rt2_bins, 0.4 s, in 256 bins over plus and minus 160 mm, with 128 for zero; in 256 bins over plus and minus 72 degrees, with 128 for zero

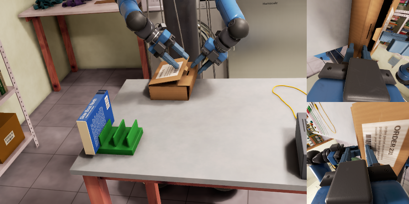R 414 68 113, 3 68 -74, -3 -73 -68, 46. L 373 124 60, -3 -72 -69, -3 -69 72, 26. Base. Camera 1681 292 700, -83 -23 -51, -19 97 -13

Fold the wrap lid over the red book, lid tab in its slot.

0 129 128 126 128 128 128 131 128 128 128 128 128 128 185 128 128 128
